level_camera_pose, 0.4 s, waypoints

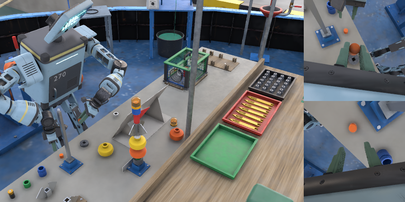R -572 1197 1241, -1 100 2, 44 2 -90, 44. L -418 1076 1336, -67 71 -22, -31 0 95, 23. Base. Camera 1300, 0 58 82, 100 0 0
R357799560499600502544502410044 L395769584433571478469500595023 B500500500

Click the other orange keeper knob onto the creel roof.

R364806565500600502532502405044 L395769584433571478469500595000
